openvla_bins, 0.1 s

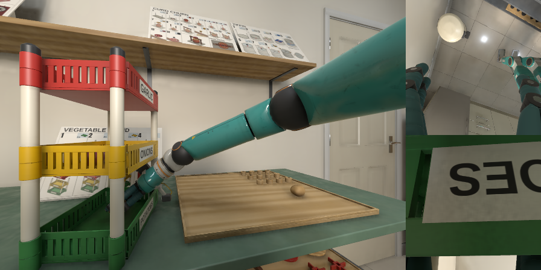R -239 199 443, -78 62 -3, 6 1 -100, 48, tips 0 -31 145, 12 34 146, -12 34 146. L -496 -27 -295, 0 100 0, 81 0 59, 126, tips 0 75 145, 12 -74 147, -12 -74 147. Base. Head -36 0. Camera 1089, 0 -100 0

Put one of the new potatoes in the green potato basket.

128 128 128 128 128 128 72 128 122 130 128 134 129 128 134 129 128 128 128 128 128 128 255 128 128 128 128 128 128 128 128 128 128 128 128 128 128
